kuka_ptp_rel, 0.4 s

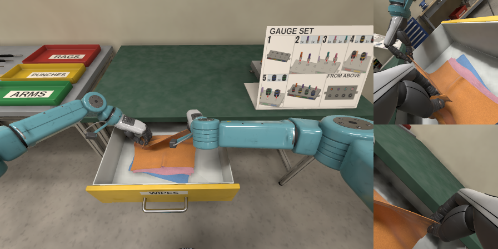R joints 78 20 -94 101 16 -77 87, 557 -21 835, 24 1 -97, 97 9 24, 0, tips 15 45 123, 23 51 126, 5 45 124. L joints 70 40 -77 71 113 -60 -75, 531 175 787, 0 -10 -100, 0 100 -10, 0, tips 16 -45 123, 17 -58 126, 5 -53 123. Torso joints 259. Base. Head 0 49. Camera 166 0 1310, 66 0 -75, 0 -100 0

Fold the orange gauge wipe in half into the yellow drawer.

R: PTP_REL {A1 0.11, A2 -0.14, A3 -0.52, A4 -0.14, A5 -0.34, A6 0.00, A7 0.44}
L: PTP_REL {A1 -0.04, A2 0.12, A3 0.02, A4 0.12, A5 0.00, A6 0.01, A7 -0.01}
